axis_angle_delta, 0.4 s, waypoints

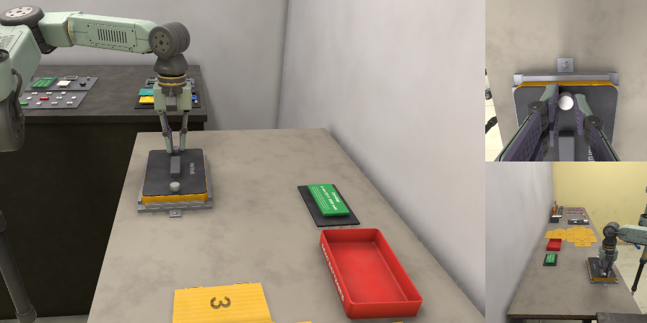R 537 210 62, 0 1 -100, 100 -3 0, 18. Base. Camera 566 -630 459, 14 87 -47, 99 -14 3

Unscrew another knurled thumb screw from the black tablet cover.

position: 0.0 0.0 0.0; rotation: -0.01 0.00 1.00 54.0; gripper: 1.5
base: 0.0 0.0 0.0
